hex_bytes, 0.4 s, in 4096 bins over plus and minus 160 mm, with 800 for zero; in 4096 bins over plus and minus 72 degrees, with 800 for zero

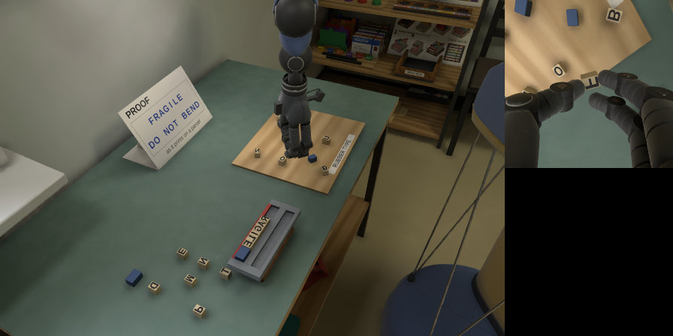R 76 690 857, -1 100 0, 36 0 -93, 9, tips 0 -16 176, 15 20 179, -15 11 175. Camera 797, -3 66 75, 100 4 0

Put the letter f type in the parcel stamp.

6CF9467918177DB39BFFF800800800800800800800800800
